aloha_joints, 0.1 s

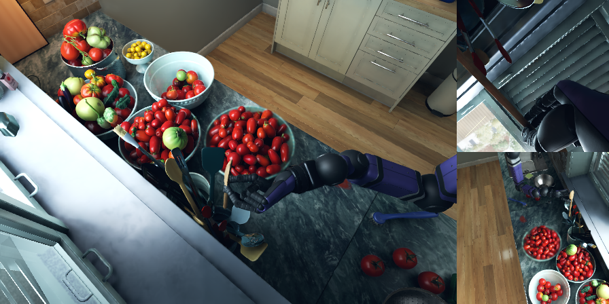R joints -28 -5 123 -31 -22 -87, 401 355 391, 93 34 14, -33 94 -13, 6, tips 15 37 122, 23 59 122, 7 57 122, -8 28 65, -17 31 56. Torso joints 602. Base. Camera 257 529 929, 33 -38 -86, -77 -63 -1
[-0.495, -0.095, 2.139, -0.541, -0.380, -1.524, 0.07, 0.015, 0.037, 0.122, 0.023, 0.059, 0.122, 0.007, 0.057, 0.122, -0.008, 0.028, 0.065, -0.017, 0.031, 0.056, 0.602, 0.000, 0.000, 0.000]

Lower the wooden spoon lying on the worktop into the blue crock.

[-0.486, -0.107, 2.046, -0.550, -0.285, -1.571, 0.00, 0.016, 0.049, 0.117, 0.022, 0.056, 0.121, 0.006, 0.050, 0.119, -0.008, 0.029, 0.064, -0.016, 0.030, 0.057, 0.602, 0.000, 0.000, 0.000]
